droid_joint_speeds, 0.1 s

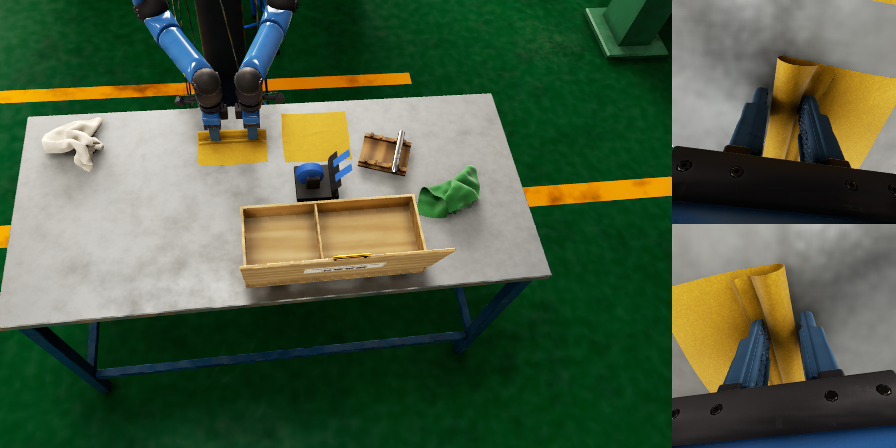R joints -25 3 91 0 -94 -61, 420 -59 878, 0 0 -100, -100 7 0, 31. L joints -25 4 90 0 -94 -69, 428 54 879, 0 0 -100, 100 -8 0, 31. Torso joints 812. Base. Camera 1540 1 2312, -46 15 -88, 18 98 8

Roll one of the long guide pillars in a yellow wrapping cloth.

[0.00, 0.00, 0.00, 0.00, 0.00, 0.00, 1.00, 0.00, 0.00, 0.00, 0.00, 0.00, 0.00, 1.00, 0.000, 0.000, 0.000, 0.00]
